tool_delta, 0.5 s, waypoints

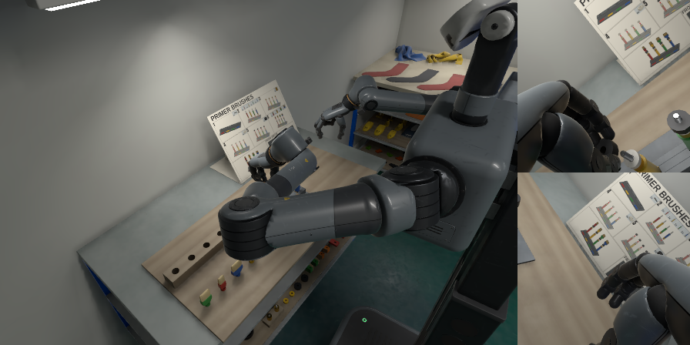R 238 701 1086, 0 100 1, -96 0 26, 55, tips 16 10 124, 27 82 125, 6 82 124, -13 40 67. L -14 675 798, 0 100 0, 74 0 -68, 17, tips 17 -29 123, 25 -62 124, 6 -65 125, -14 -42 57. Camera 875, -4 63 78, 100 6 0

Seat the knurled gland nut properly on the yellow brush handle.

R500500500500500500499t500501500i500500500m500500500r500500500 L509499513500500500485t501484495i499506498m500510496r500501500
